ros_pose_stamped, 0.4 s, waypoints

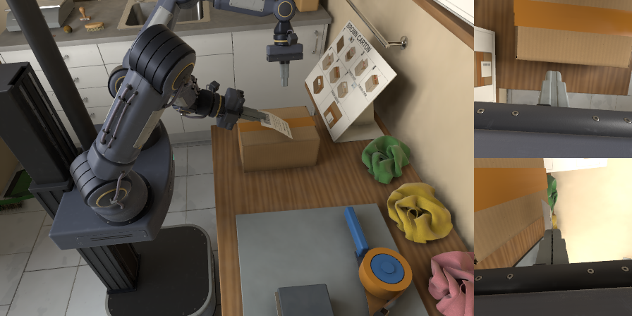R 468 16 1074, 92 -2 -39, 39 0 92, 0. L 575 195 1069, -1 -34 -94, -100 2 0, 0. Base. Camera 351 -725 1657, 4 71 -71, 99 -10 -5
right_pose: {position: {x: 0.4682, y: 0.0158, z: 1.0739}, orientation: {x: 0.593, y: 0.585, z: 0.386, w: 0.396}}
right_gripper: {position: 0.0001}
left_pose: {position: {x: 0.5753, y: 0.1955, z: 1.0688}, orientation: {x: 0.690, y: -0.702, z: 0.120, w: 0.125}}
left_gripper: {position: 0.0000}
base: {forward: 0.0000, left: 0.0000, turn_left: 0.000}

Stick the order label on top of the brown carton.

right_pose: {position: {x: 0.4809, y: 0.1229, z: 1.0511}, orientation: {x: 0.576, y: 0.571, z: 0.412, w: 0.415}}
right_gripper: {position: 0.0003}
left_pose: {position: {x: 0.5774, y: 0.1926, z: 1.0675}, orientation: {x: 0.691, y: -0.701, z: 0.120, w: 0.124}}
left_gripper: {position: 0.0002}
